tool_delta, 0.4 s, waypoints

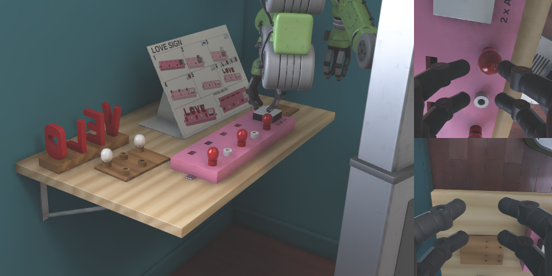R 438 558 1843, 0 100 0, -49 0 -87, 30, tips 18 -23 146, 18 23 147, -18 23 146, -18 -23 147. L 199 617 1691, 0 100 0, 90 0 -43, 25, tips 19 21 147, 18 -20 147, -18 -21 147, -18 21 147. Base. Camera 732, 2 40 92, 100 -4 0

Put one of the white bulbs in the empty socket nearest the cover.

R500500500500500500499i500500500m500501500r500500500 L444444479500499412501t500500500i500500500m500501500r500500500 B500500500
